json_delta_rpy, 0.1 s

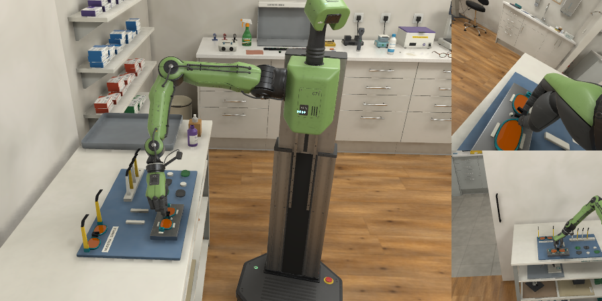R 444 -439 65, 0 14 -99, 98 20 3, 3, tips 16 33 125, 16 59 126, 7 44 66, -10 42 59. Base. Camera 1526 35 915, -86 -21 -46, -24 97 1

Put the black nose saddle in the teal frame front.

{"arm": {"position": {"x": 0.3, "y": -0.2, "z": -0.6}, "grip": 0.01}}
